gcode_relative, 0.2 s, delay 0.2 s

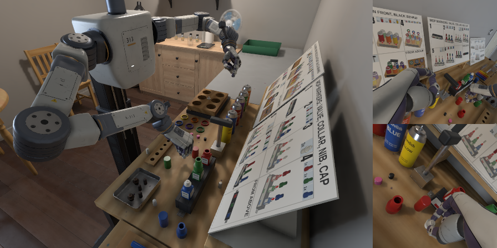R 423 -158 49, 0 0 -100, 97 26 0, 1, tips 15 36 125, 16 60 126, 7 44 69, -9 40 61, -21 40 55. L 455 153 284, -26 -72 -64, -94 34 0, 0, tips 33 -78 95, 28 -110 121, 5 -40 64, -9 -38 59, -22 -37 55. Base. Camera 684 -635 601, -37 71 -60, 89 46 -1

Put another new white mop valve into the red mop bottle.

T1 G91 G1 X34.2 Y0.2 Z34.2 A0.5 B-0.6 C0.0 S0.6
T1 M100 (middle) 0.1 0.1 -1.8
T1 M100 (ring) -1.0 0.9 -0.6
T1 M100 (little) -0.2 1.3 -1.9
